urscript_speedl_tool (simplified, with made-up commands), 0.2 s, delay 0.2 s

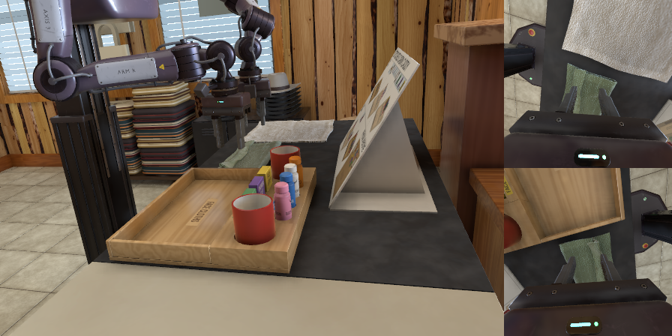R -76 256 946, 0 100 0, -90 0 43, 47. L -17 257 1167, -1 100 0, 100 1 -8, 41. Base. Camera 341, -3 33 95, 100 9 0

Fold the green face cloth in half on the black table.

right: speedl(in_tool([-0.020, -0.003, 0.020, 0.00, 0.01, 0.62]), a=5)
right: rq_move(139)
left: speedl(in_tool([-0.019, 0.005, 0.016, -0.03, 0.01, -0.61]), a=5)
left: rq_move(139)
set_base([0.000, 0.000, 0.00])
